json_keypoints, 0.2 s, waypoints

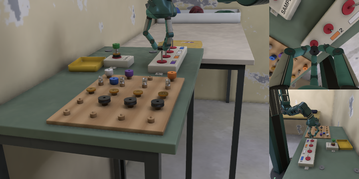R 419 -80 88, 0 0 -100, -88 -48 0, 27, tips 0 -21 153, 19 11 152, -19 11 152. Base. Camera -68 785 292, 54 -77 -34, -83 -56 -4
{"arm": {"points": [419.2, -79.9, 208.2, 439.8, -69.0, 88.2, 398.9, -91.6, 88.3], "thumb": [0.0, -21.0, 152.5], "index": [19.2, 11.1, 152.3], "middle": [-18.9, 10.9, 152.3]}, "base": [0.0, 0.0, 0.000]}

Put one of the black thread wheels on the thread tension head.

{"arm": {"points": [419.4, -78.9, 206.2, 433.6, -71.6, 86.2, 405.5, -87.1, 86.2], "thumb": [0.0, -17.7, 151.4], "index": [14.6, 8.3, 150.5], "middle": [-14.3, 8.1, 150.4]}, "base": [0.5, 0.0, 0.000]}
